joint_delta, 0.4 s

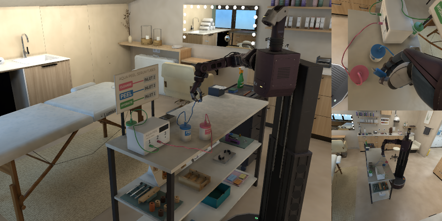R joints -43 75 34 118 80 -69 22, 321 -359 1102, -38 20 -90, 92 2 -39, 8, tips 12 28 105, 20 50 106, 5 48 105, -8 35 47, -18 35 43. Torso joints 878. Base. Camera 898 1364 1713, -19 -92 -35, -98 21 0

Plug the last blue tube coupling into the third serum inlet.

R499498502498501499496492t503522491i499489496m499491496r500500500l500500500 B549535474
